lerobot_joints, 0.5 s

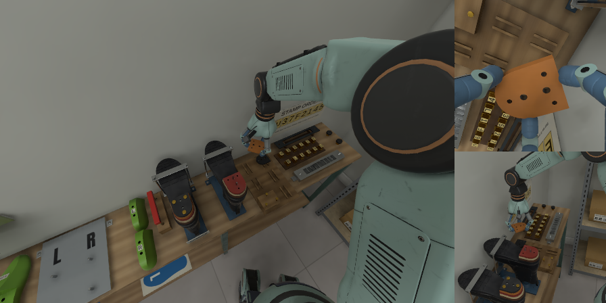R joints -19 22 96 -3 54 -8, 469 166 1007, 0 0 -100, 88 48 0, 58, tips 0 -37 147, 32 19 146, -33 18 146. Torso joints 278. Base. Camera 46 221 1519, 59 9 -80, 14 -99 0
{"j1.pos": -19.4, "j2.pos": 22.2, "j3.pos": 96.4, "j4.pos": -3.1, "j5.pos": 53.9, "j6.pos": -7.6, "grip.pos": 41, "thumb_x.pos": 0.0, "thumb_y.pos": -37.1, "thumb_z.pos": 146.7, "index_x.pos": 32.0, "index_y.pos": 19.0, "index_z.pos": 146.4, "middle_x.pos": -32.5, "middle_y.pos": 18.4, "middle_z.pos": 146.3, "t1.pos": 277.8, "forward.pos": 0.0, "left.pos": 0.0, "turn_left.pos": 0.0}

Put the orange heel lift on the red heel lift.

{"j1.pos": -28.4, "j2.pos": 7.9, "j3.pos": 111.4, "j4.pos": -4.7, "j5.pos": 53.9, "j6.pos": 39.5, "grip.pos": 31, "thumb_x.pos": 0.0, "thumb_y.pos": -31.8, "thumb_z.pos": 144.9, "index_x.pos": 24.8, "index_y.pos": 14.1, "index_z.pos": 144.7, "middle_x.pos": -25.6, "middle_y.pos": 14.1, "middle_z.pos": 144.5, "t1.pos": 277.8, "forward.pos": -0.2, "left.pos": -0.1, "turn_left.pos": 0.0}
